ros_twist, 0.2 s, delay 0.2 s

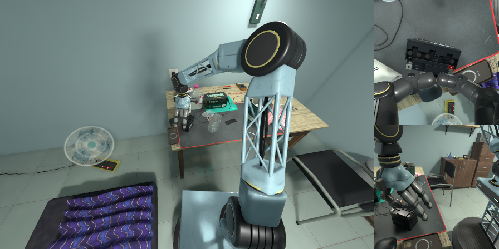R 661 242 868, -5 -8 -100, -96 26 3, 1, tips 0 -14 158, 30 108 169, 0 10 160, -30 108 169. Base. Head 2 48. Camera 18 206 1497, 67 2 -74, 3 -100 0

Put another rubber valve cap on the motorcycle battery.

twist: {linear: {x: -0.022, y: -0.006, z: -0.029}, angular: {x: -0.37, y: 0.12, z: -0.22}}
gripper: {position: 0.000}
thumb: {thumb_x: 0.000, thumb_y: 0.000, thumb_z: 0.000}
index: {index_x: 0.000, index_y: 0.000, index_z: 0.000}
middle: {middle_x: 0.000, middle_y: 0.000, middle_z: 0.000}
ring: {ring_x: 0.000, ring_y: 0.000, ring_z: 0.000}
cmd_vel: {linear: {x: 0.000, y: 0.000}, angular: {z: 0.00}}
head: {pan: 0.00, tilt: 0.00}
